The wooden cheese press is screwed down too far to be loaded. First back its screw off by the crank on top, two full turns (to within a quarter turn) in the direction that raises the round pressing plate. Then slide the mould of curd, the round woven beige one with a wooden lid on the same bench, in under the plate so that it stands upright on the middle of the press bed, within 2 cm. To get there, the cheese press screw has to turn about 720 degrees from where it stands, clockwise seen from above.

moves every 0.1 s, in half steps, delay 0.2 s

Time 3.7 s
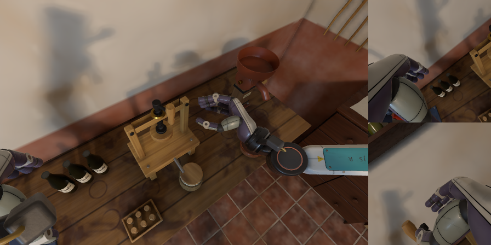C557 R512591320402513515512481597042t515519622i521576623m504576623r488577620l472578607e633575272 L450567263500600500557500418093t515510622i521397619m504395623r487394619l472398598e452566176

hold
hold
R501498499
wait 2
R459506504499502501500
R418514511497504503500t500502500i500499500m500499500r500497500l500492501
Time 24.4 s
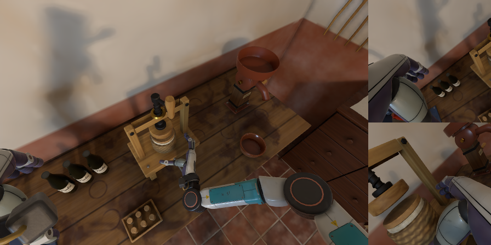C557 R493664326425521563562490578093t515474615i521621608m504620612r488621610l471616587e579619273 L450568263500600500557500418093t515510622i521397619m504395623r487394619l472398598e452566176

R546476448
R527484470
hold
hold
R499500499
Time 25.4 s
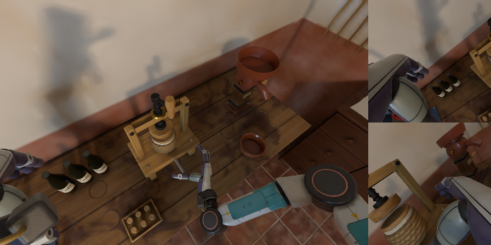C557 R504659313425520562562490578093t515473614i521619609m504620613r488621610l471616587e592615277 L450567263500600500557500418093t515510622i521397619m504395623r487394619l472398598e452566176

hold
hold
hold
hold
hold
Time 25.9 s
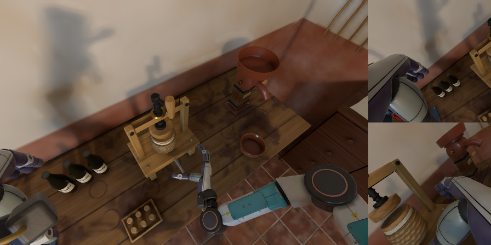C557 R504659313425520562562490578093t515473614i521619609m504620613r488621610l471616587e592615277 L450567263500600500557500418093t515510622i521397619m504395623r487394619l472398598e452566176

done
